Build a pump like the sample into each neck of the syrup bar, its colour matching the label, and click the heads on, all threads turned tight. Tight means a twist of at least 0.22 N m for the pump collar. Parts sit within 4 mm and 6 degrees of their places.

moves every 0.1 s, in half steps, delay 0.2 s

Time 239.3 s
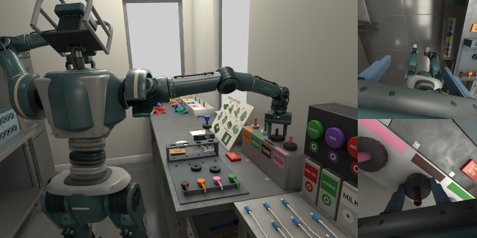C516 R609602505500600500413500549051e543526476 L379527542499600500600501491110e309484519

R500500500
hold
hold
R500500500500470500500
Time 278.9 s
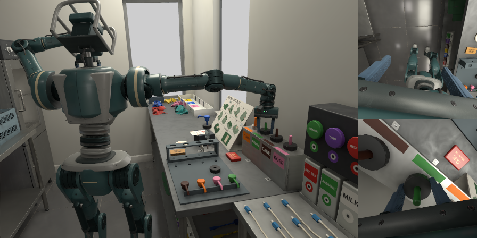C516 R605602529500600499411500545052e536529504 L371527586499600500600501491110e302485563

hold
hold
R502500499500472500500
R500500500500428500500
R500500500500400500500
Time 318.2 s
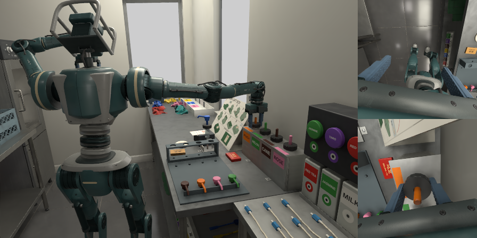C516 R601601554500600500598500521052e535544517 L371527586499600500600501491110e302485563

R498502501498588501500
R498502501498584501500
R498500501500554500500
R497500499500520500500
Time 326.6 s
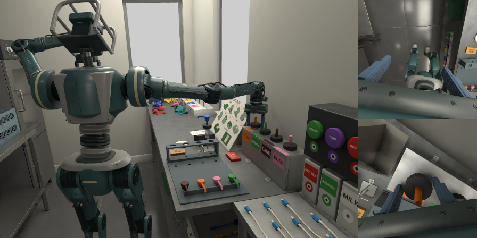C516 R601602554501600500581500441064e535545516 L371527586499600500600501491110e302484563

R500500500500420500500
R500500500499414498500
R502500499500412500500
R500500500500412500500
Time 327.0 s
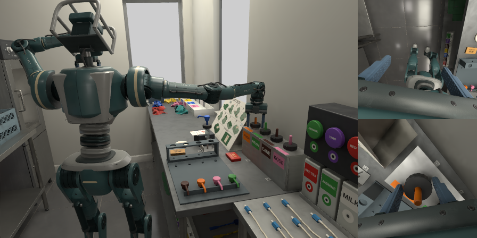C516 R601602554500600500596500473064e535545517 L371527586499600500600501491110e302484563

R501500502502434499500
R502500499500468500500
R500500500
R498500501500500500500
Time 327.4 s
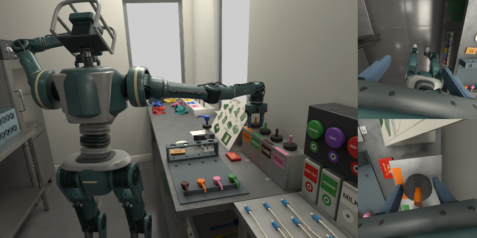C516 R601602554500600500595500533064e535545517 L371527586499600500600501491110e302484563

hold
hold
hold
R500500500500500500485
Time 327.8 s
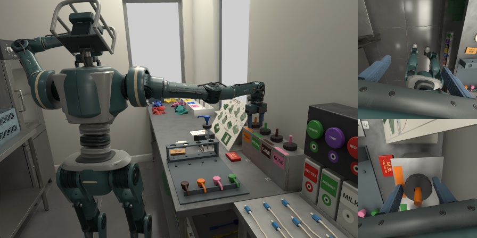C516 R601601554500600500593500536064e535545517 L371527586499600500600501491110e302484563

hold
hold
hold
R500500500500520500500
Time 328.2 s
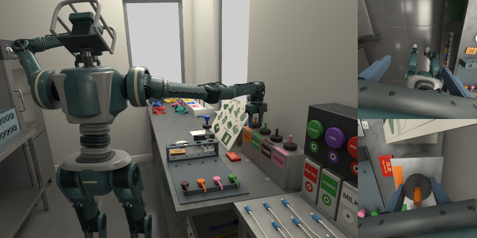C516 R601601554500600500593500536052e535545517 L371527586499600500600501491110e302484563

R500500500500556500500
R500500500500580500500
R499500498498586501500e499494498
R497500499498588501500
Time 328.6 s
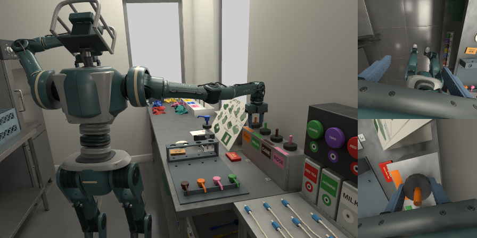C516 R601601554500600500600500510051e535545517 L371527586499600500600501491110e302484563

R497502499500588500500
R497500499500568500500
R497500499499534503500
hold
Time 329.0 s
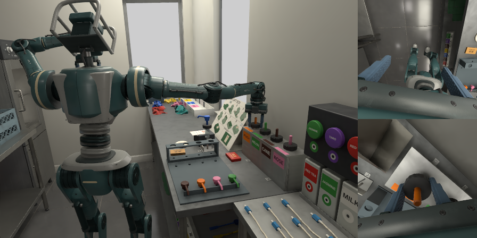C516 R601602554501600501585500448051e535544516 L371527586499600500600501491110e302484563

hold
hold
R497500499500498500513
hold
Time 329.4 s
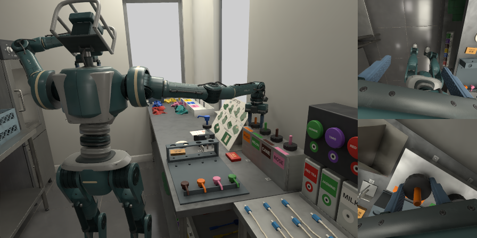C516 R601602554500600500581500441051e535545517 L371527586499600500600501491110e302484563

hold
hold
R500500500500480500500
R500500500500446500500
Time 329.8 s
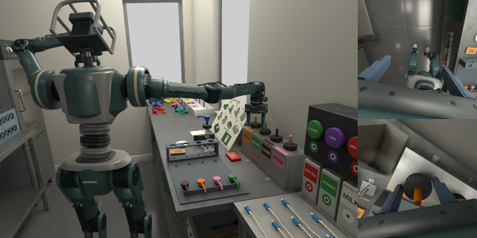C516 R601602554500600500581500441064e535545516 L371527586499600500600501491110e302484563

R500500500500422500500
R500500500500412500500
R500500500500412500500
R500500500500414500500
